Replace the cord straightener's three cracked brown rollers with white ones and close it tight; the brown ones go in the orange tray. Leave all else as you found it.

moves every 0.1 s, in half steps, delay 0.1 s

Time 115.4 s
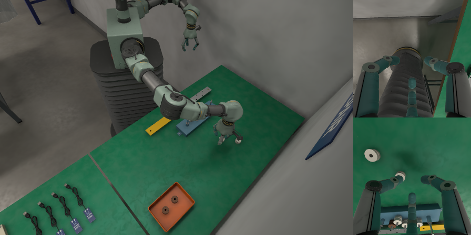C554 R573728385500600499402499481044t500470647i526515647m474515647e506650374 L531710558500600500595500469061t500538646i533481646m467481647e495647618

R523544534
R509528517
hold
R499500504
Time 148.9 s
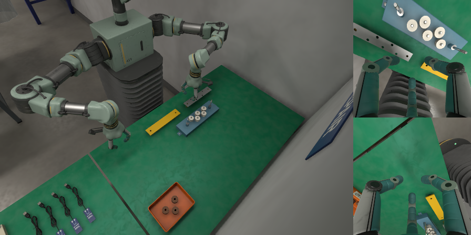C554 R439711364500600500527500596045t500470647i527515646m473515647e369641370 L532710443500600500522500402061t500538646i533481646m467481647e565647505

R535462537500482500500t500496500i503502501m497502500 L530462540
R566458567500468500500t500492500i507504501m493504500 L555460571
R589470590500456500500 L576472596
R607484607500448500500i504503500 L591488615
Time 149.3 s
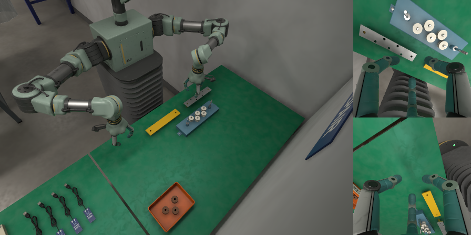C554 R446707370500600500515500599057t500463647i531518647m468518647e376638368 L538705451500600500522500402061t500538646i533481646m467481647e567644515

R613494613500444500500 L598498623
R617496615500444500500e653476490 L597510621
R615498616500442500500 L592524617
R617498615500442500500 L582548606
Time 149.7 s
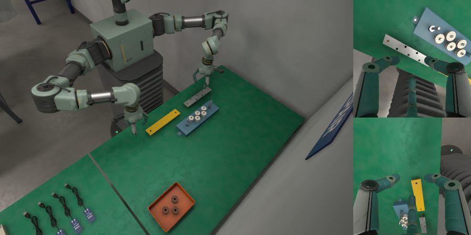C554 R463706386500600499487500599061t500462647i533519647m467519647e397634366 L552706468500600500522500402061t500538646i533481646m467481647e568645537

R615500616500442500500 L572572594
R614498615502442499500 L556594573
R614498615502442499500 L541608552
R614498615502442499500 L523608533
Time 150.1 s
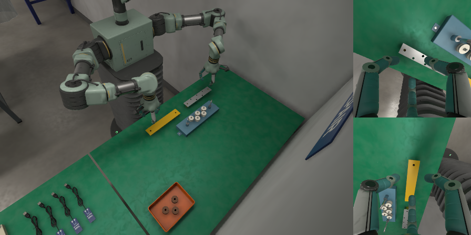C554 R480706403500600500458500591061t500462647i533519647m467519647e421632369 L562718480499600500522500402061t500538646i533481646m467481647e567651550

R614498615502442499500 L512596519
R614498615502444499500 L502566511
R613498613500444500500 L498536504499498498500
R613498613499444498500
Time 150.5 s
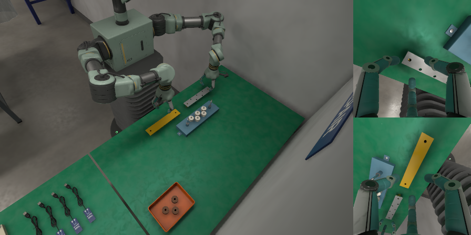C554 R498706420499600500434500575061t500462647i533519647m467519647e443632378 L564731483500600500522500402061t500538646i533481646m467481647e566657551

R613498613499442498500
R613506613501442497500
R609518611502444499500
R601540602502448499500
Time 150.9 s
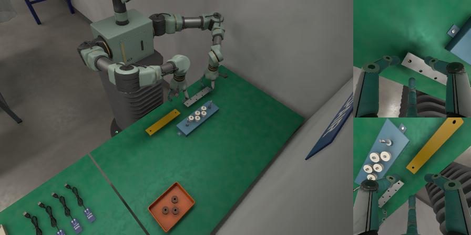C554 R515707436499600500415500552061t500462647i533519647m467519647e462632393 L564731483500600500522500403061t500538646i533481646m467481647e566657551

R589562590502454499500
R570588572501464497500
R553604554501472497500
R533606536499482498500
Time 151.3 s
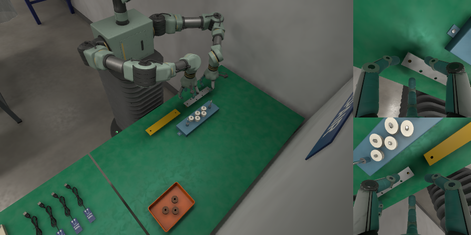C554 R527718448499600500406499533061t500462647i533519647m467519647e474641405 L564731483500600500522500403061t500538646i533481646m467481647e566657551

R517598520
R506568510
hold
hold
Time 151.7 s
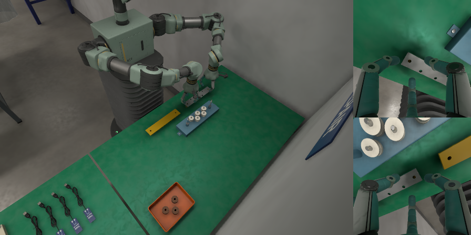C554 R530731451499600500404499529061t500462647i533519647m467519647e478649409 L564731483500600500522500403061t500538646i533481646m467481647e566657551

hold
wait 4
R496498498
R493498497
hold
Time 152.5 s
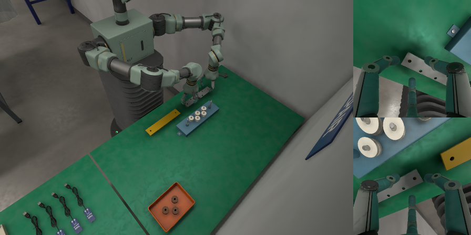C554 R530731451500600500404500529061t500462647i533519647m467519647e478650409 L564731483500600500522500403061t500538646i533481646m467481647e566657551

hold
R497496499
hold
hold
R497514502502498499500 L497514502
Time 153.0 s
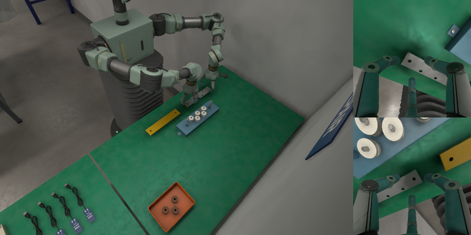C554 R529731451500600500404500529061t500462647i533519647m467519647e478650409 L564731483500600500522500403061t500538646i533481646m467481647e566657551

R495532503 L498532504
R495546503 L496544505
R497546502t500505500i496497500m504498500 L497544502t500496500i497502500m504502500
R498534501t500511500i495497500m510495500 L496532500t500489500i490506500m509505500
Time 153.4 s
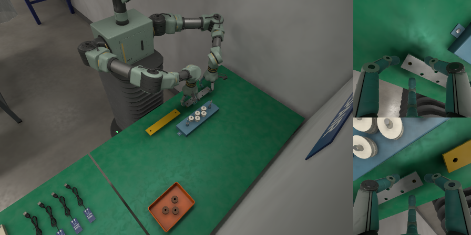C554 R529737451500600500404500528059t500462647i532519647m467519647e478654409 L564737483500600500522500403060t500538646i533481646m467481647e566659551

Rt500506500i495497500m506496500 L497518499500500500500t500496499i495503499m505503499
R497508499t500506500i495497500m505497500 Lt500498500i499501500m502501500
Rt500500499i495497499m500499499 L497502502t500499500i499501500m501501500
R497502499t500507498i494496498m508495497 Lt500493499i493504498m508505498
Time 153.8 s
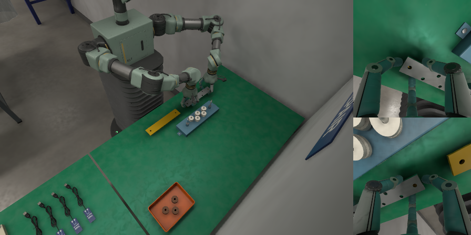C554 R529739451500600500404500528046t500469647i526515647m472517647e478655409 L564739483500600500522500403049t500533646i528484646m472483647e566661550

Rt500512496i488493495m515491494 L498500501t500487497i485508495m515509495
Rt500517495i484491493m520488492 Lt500485495i482510493m518511492
Rt500515494 Li485508494
R497498502m518487492 Lt500486495m517512493
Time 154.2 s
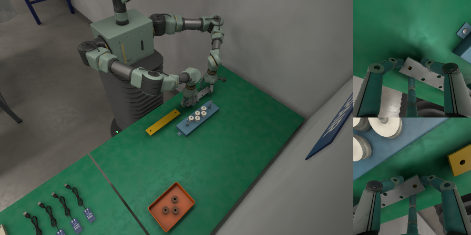C554 R529740451500600500404500529041t500471646i523514646m475517646e478656409 L564739483500600500523500403042t500530646i523487645m475483646e566661551

Li487508495m516512493
R497494502t500514495m517486492 L496494500m515513493
R497480502 L496480500
R497460502 L497460499
R497430499 L496430498
R497404495m516485492 L496402493
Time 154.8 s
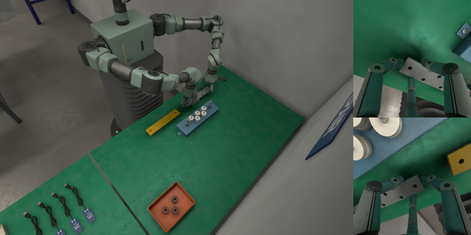C554 R529737451500600500404500529041t500471646i523514646m475517646e478653409 L564737483500600500523500403042t500530646i523487645m475484646e566659551

R495380482 L494378480
R496368460 L495366458m514514493e507436462
R494376428 L493376426e512438430
R494396397 L491396394
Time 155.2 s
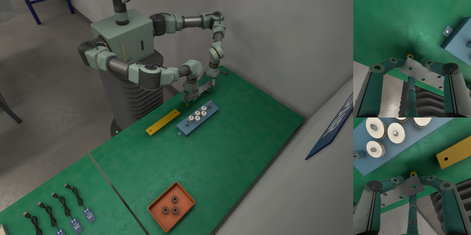C554 R529721448500600500404500529041t500471646i523514646m475517646e474641405 L564721480500600499523500403042t500530646i523487645m475484646e567651549

R491428371 L488428367
R492456353 L487456349
R491478344 L487476339
R492492346m516484492 L487492342m514515493
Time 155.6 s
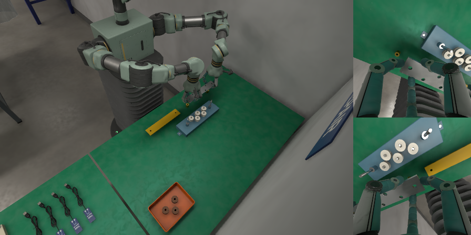C554 R528710430500600500404500528041t500471646i523514646m475517646e466635396 L563710462500600500522500403042t500530646i523487645m475484646e569646529

R492512372 L487512368
R493530404 L487532402
R495540444 L490540440
R497538473 L492538469
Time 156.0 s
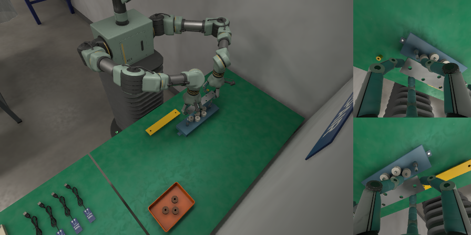C554 R528712411500600501404500529041t500471646i523514646m475517646e461637390 L562712443500600501523501403042t500530646i523487646m475484646e567648512

R499526491 L494526487i487508494m513516493
hold
Ri486492494m515483492
R498502504 L493500497500502500500
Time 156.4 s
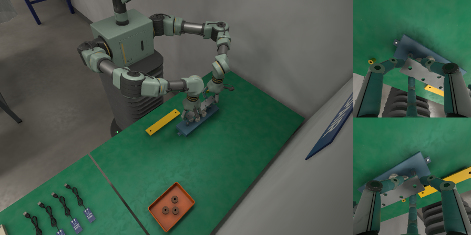C554 R528716408500600500404500528041t500471646i523514646m475517646e461639390 L562716441500600500523500403042t500530646i523487646m475484646e567650511

hold
R498500504
hold
hold
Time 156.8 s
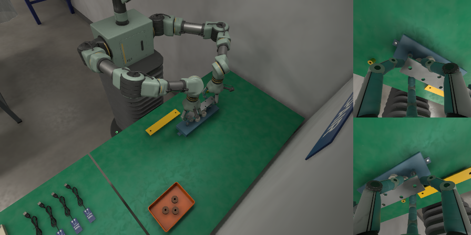C554 R527716408500600500404500528041t500471646i523514646m475517646e461640390 L562716440500600500522500402042t500530646i523487646m475484646e567650510

R500504504 L494500502500498500500
R502508506 L495504503
R502514506m514482492 L495510503i487507494m513517493
R500516504 L495514503
R500518504 L494516502
R499516503 L494514499
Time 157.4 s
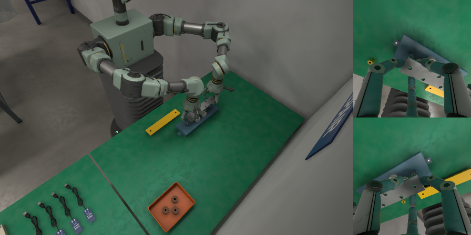C554 R528718408500600500404500528041t500471646i523514646m474517646e462641390 L562718441500600500523500403042t500530646i523487645m474484646e567651511

R498512504 L494510499
hold
hold
Ri486494494m514481492 Li489507495
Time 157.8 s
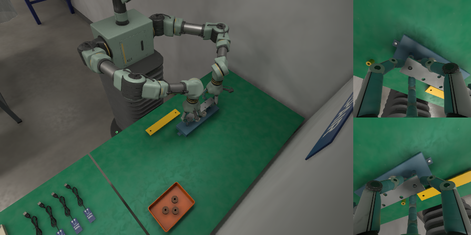C554 R528720409500600500404500528041t500471646i523514646m474517646e462642390 L562720441500600501523501403042t500530646i523487645m474484646e567652511

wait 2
R499510503 L494510499
R499522503 L494520499
R499532503 L494530499
R499536503 L494534499
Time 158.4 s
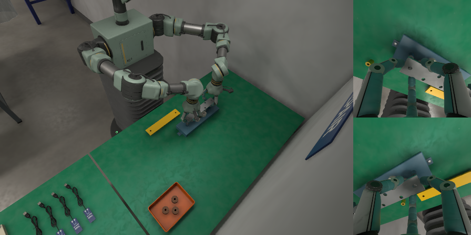C554 R528722409500600500404500528042t500471646i523514646m474516646e462644390 L562721441500600500523501403042t500530646i523487645m474484646e567653511

R499536503 L494536499
R500536504 L494536499
R499536506 L494536499m513518493
R500534504t500511496i490495496m513489495 L493534500t500489496i492505497m512510495
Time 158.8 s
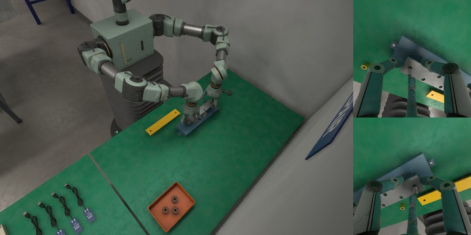C554 R528728408500600500404500528042t500471646i523514646m474516646e463647390 L562727441500600501523501403042t500530646i523487645m474484646e567656510

R499526506t500504499i496498499m504495499 L493524500t500496499i497502499m503505499
Rt500499500i501500500m499500500 L494516499t500501500i501500500m499500500
Rt500497500i501501500m498500500 Lt500502500i501499500m498500500
R499502503t500496500i502501500m497500500 Lt500503500i502499500m497499500
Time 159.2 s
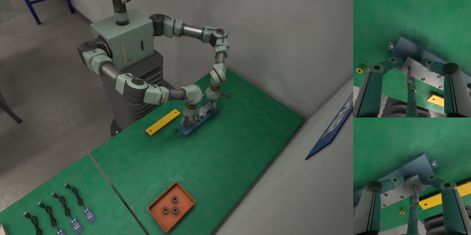C554 R528731409500600500404500528045t500470646i525515646m474518647e463650390 L562731441500600501523501403045t500531647i525486646m474483647e567658510

Rt500496500i502501500m496501500 Lt500504500i503499500m496499500
Rt500493500i506504500m493502500 Lt500507500i507496500m493498500
Rt500495500i507504500m495501500 Lt500505500i508496500m495498500
Ri506503500 Li505497500m497499500
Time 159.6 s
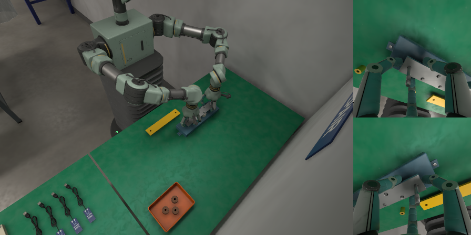C554 R528732409500600500404500528056t500464646i530518646m469519647e464650391 L562731441500600500523500403056t500537647i530483646m469482647e567659510

R494494499i502501500 L497494502
R496476500 L497476502
R496452500 L497454502
R496432500 L498432501
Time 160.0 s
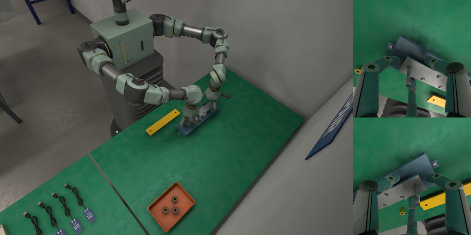C554 R528731409500600500404500528061t500462646i533520646m467519647e463649390 L562730441500600500523501403061t500539647i533481646m467481647e567657510

R496422500 L498422501
R496424500 L496422500
R496426505 L496428505
R498432523 L498432523
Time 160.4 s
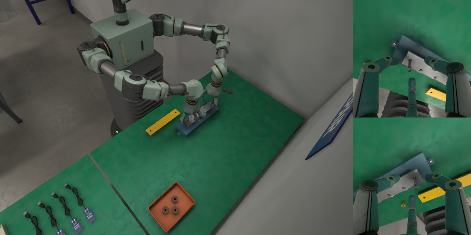C554 R528720409500600500404500528061t500462646i533520646m467519647e462641390 L562720441500600500523500403061t500539647i533481646m467481647e567651511

R498436549t500504500i497498500m504498500 L501436549t500496500i497502501m504502500
R498452589t500512500i490494500m511494500 L503450590t500488500i490505501m511506500
R498470623i490494500m510494500 L504468625t500488500i490506500m510506500
R497490644t500502499i497498499m503498499 L505488649t500498499i496502499m504502499
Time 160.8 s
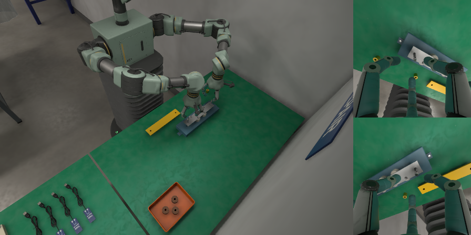C554 R528712416500600500404500528048t500469647i528517647m472516647e464636393 L562711448500600500523500403048t500532647i528484647m473484647e568646521

R497506651t500507498i491494497m509494497 L505504656t500493498i490506497m510506497
R497528644500502500500t500501500i498499500m502498500 L505528649t500498499i497502499m503502499
R498552630t500508499i492495498m509495498 L504550633t500491498i491505497m509505497
R497580602t500510497i488493496m512493495 L503580608t500489497i488507495m512507495
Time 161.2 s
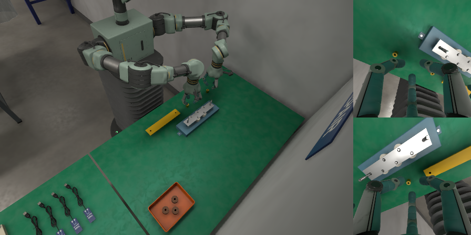C554 R528713438500600500404500529033t500475646i522512645m479512646e471637402 L564712471500600500523500403032t500525645i520488645m480488645e568648543

R496600576t500501500i499499500m501499500 L501600580t500501501i500500501m500500501
R497604547t500495502i505503503m494504503 L499606550i506496503m493496503
R497596525m491505504 L497596528i509495504
R498566511i505503502 L497566514t500503501
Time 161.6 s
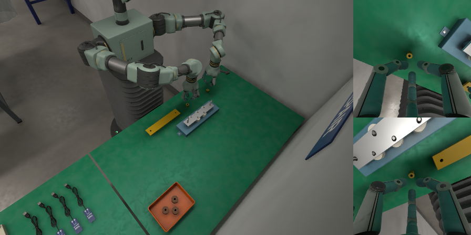C554 R528727449500600500404500529029t500476646i519511646m481511646e477647407 L564727483500600500523500403029t500524646i519489645m481489645e566655551

L496538505
L497514502
hold
hold
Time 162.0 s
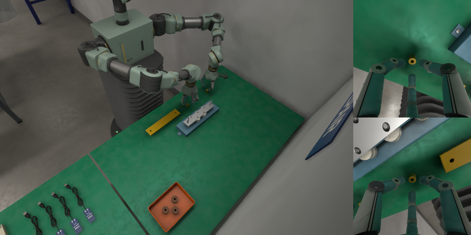C554 R529734450500600500404500529035t500474647i523513647m478513647e477651408 L564733484500600500523501403036t500526646i522487646m478487646e566658552

hold
R497516499 L499514498
R497534499 L501532497497500499500
R497546499 L501544497
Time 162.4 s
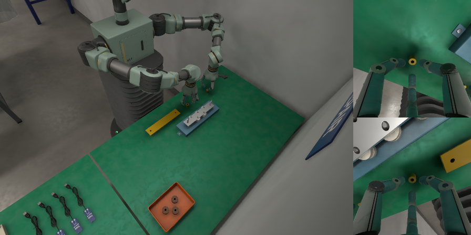C554 R528736450500600500404500529036t500474647i523513647m478513647e477652408 L564735484500600500523500403036t500526646i522487646m478487646e566658551

R497546499t500505500i496498500m504498500 L499544498t500497500i497502500m503502500
R498532501t500511500i490495500m505497500 L497532499t500489500i491505500m509505500
R496520500t500508500i493496500 L497520499t500497499i495502498m504503498
Rt500506500i495497500m505497500 Lt500499500i498501500m502501500
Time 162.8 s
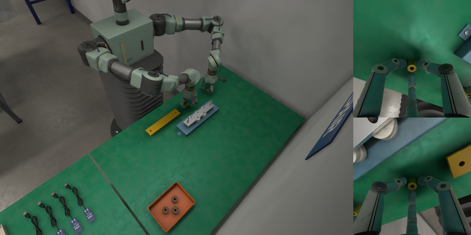C554 R529742450500600500404500529022t500482647i516510647m482510647e478656408 L565741483500600499523499403023t500519646i517490646m483490646e566661551

Rt500503500i497498500m505497500 Lt500496500i496502500m504502500
R497500499t500503499i496497498m503498498 L498500501t500497501i498501501m502501501
Rt500506497i492495496m506497496 Lt500496500i497502500m503502500
Lt500498499i496502498m503502498
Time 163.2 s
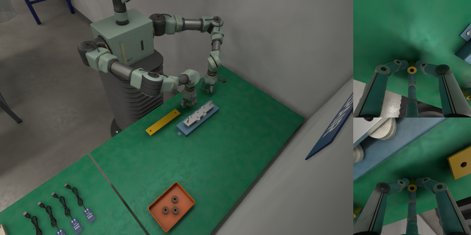C554 R528742450500600500404500529016t500485647i514508647m485508646e478657408 L565742483500600499523499403019t500517646i515491647m485491646e566662551

Rt500506496i492495495m507496496 Lt500493497i491506496m509505496
Rt500507496i490494494m509495495 Li491505496
Rm509495496 Lt500493497i491506495m510505495
Lt500493497i490506495m510506495
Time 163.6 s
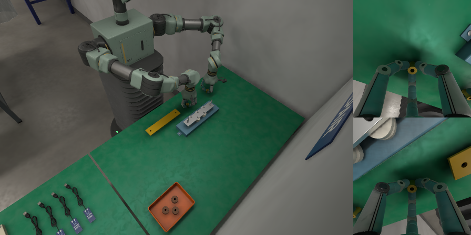C554 R529742450500600500404500529014t500485645i513508646m486508645e478657408 L565742483500600499523499403015t500515646i513493646m486492646e566662551

R496490500 L496490500t500492496i489506494
R496480500 L496482500m510506494
R496454500 L496454500m511506494
R497426499 L497426499
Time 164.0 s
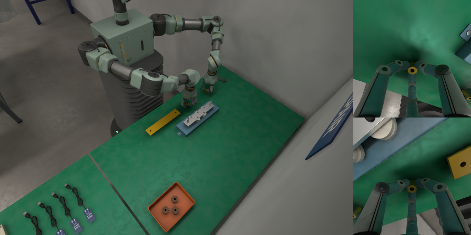C554 R528741450500600500404500529014t500485645i513508646m486508645e477656408 L565740483500600499523499403014t500515646i513493646m487493645e566661551

R498394497 L498394497t500492496i489506494
R498372489 L497372488t500491496i488506494m512507494
R495364470 L495366470
R493370445 L494370447i488507493m512507493e509438451
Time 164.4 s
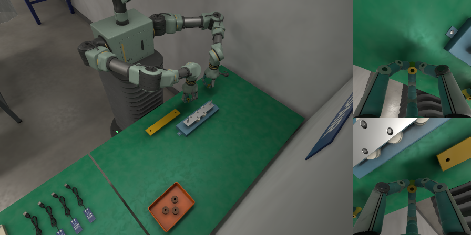C554 R529724449500600500404500529014t500485645i513508646m486508645e476644406 L565724482500600499523499403014t500515646i513493646m487493646e566654552

R492392413 L492392417t500490495i487507492m513508492
R491420389 L491418389m514508492
R491448371 L491446371i486507492
R490470359 L490470359502498499500
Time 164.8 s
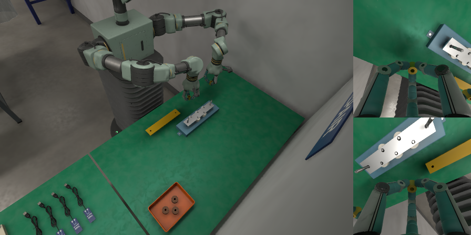C554 R528711435500600500404500529014t500485645i513508646m486508645e469635399 L564711468500600499523499403014t500515646i512493645m487493645e568647539

R490486354 L489486357
R490498359 L490498362
R490514385 L490514388
R492530417 L492528417
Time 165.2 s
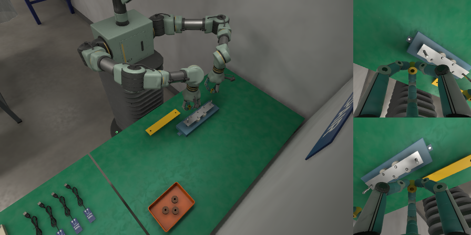C554 R527710414500600501404500529014t500485645i513508646m486508645e462635391 L563710448500600500524500403014t500515646i512493645m487493645e568646518

R493530452 L493528452
hold
hold
L497500499
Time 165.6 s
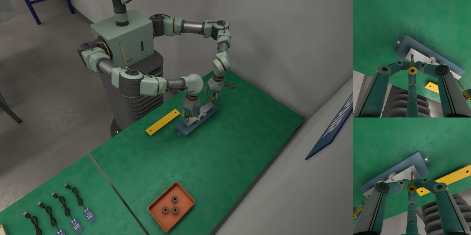C554 R527714408500600500404500529014t500485645i513508646m486508645e460638389 L563714442500600500524500403014t500515646i512493645m487493645e567648512

hold
hold
R496502498499498498500 L498502501500502500500
R495508496 L498506501
R495512496 L499510503
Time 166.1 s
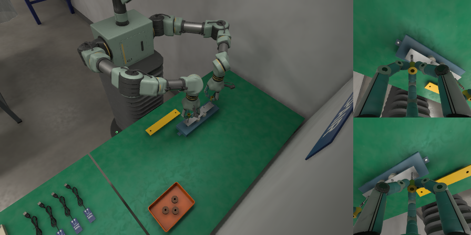C554 R527714408500600500404500529014t500485645i513508646m486508645e460638389 L563714442500600500523500403014t500515646i512493645m487493645e567648512

R496514498 L498512501500502500500
R494514499 L498514501
R496514500 L498514501
R496510500
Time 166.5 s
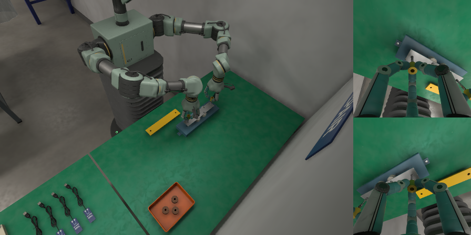C554 R526717407500600500404501528014t500485645i513508646m486508645e460639389 L563716442500600500522500403014t500515646i512493645m487493645e567650512

hold
hold
L496498500
hold
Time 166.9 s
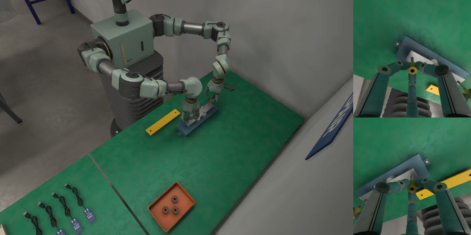C554 R526718407500600500404501528014t500485645i513508646m486508645e460640389 L563717442500600500522500403014t500515646i512493645m487493645e567650512

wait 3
L496496500
hold
hold
R498510501 L496508500
R498524501 L496522500
R497536499 L497534499
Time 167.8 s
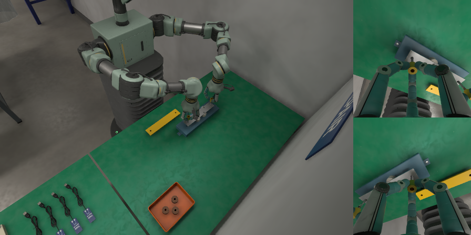C554 R526719407500600500404501528014t500485645i513508646m486508645e460641389 L563718442500600500522500403014t500515646i512493645m487493645e567651512

R497540499 L497542499
R497540499 L497540499
R496536500t499505498i493496497m507496497 L497536499t500492496i490506495m511506494
R496528500t500502499i498499499m502499499 L496526500t500497499i497502499m504502499
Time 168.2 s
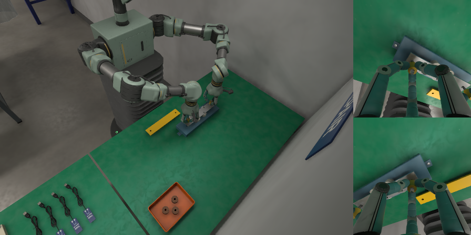C554 R527725407500600500404500528014t500485645i513508646m486508645e461645389 L563725442500600500522500403014t500515646i512493645m487493646e567655512

Rt500499500i501500500m499500500 L497516499t500501500i501500500m499500500
Rt500498500i502501500m498501500 Lt500502500i501499500m498499500
Rt500497500i503501500m497502500 Lt500503499i502498499m497499499
Rt500496500i504502500m496502500 Lt500504500i503498500m496498500
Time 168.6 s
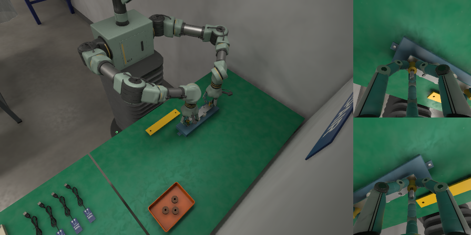C554 R526728407501600500404501528019t500483646i515509646m484509646e461647389 L563727442500600500522500403019t500517646i514492646m485492646e567656512

Rt500492500i507504500m495504500 Lt500508500i508495500m493496500
Rt500493501m496503501 Lt500507501i507496501m494496501
Rm497503501
R498494501 L497492502
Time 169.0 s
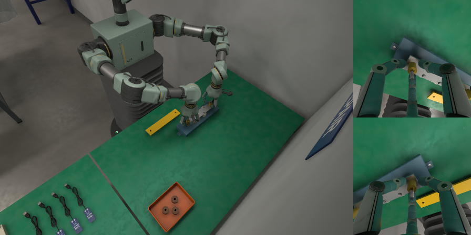C554 R526728407500600500404501528033t500475646i521512646m479512646e461647389 L563727442500600500522500403034t500525646i521488646m478488646e567656511

R498472501t500499500 L497472502
R498446501i501501501m499500500 L497446502
R496426500m499500500 L496428500
R491420501 L493420500
